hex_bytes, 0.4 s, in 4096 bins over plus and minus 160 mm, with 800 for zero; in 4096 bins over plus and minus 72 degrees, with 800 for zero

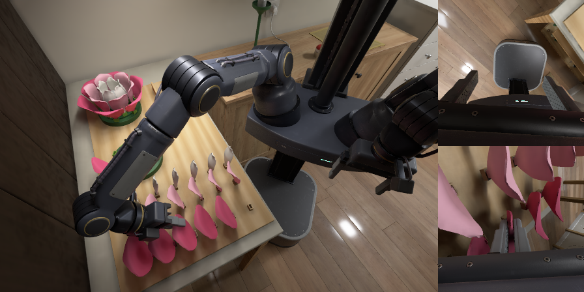R -99 598 181, 62 77 14, 76 -64 13, 8. L 346 480 251, 0 100 0, -92 0 38, 100. Base. Camera 684, 1 80 59, 100 -2 0

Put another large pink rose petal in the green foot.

8068187DD800800800EEA800800800800800800174800800800
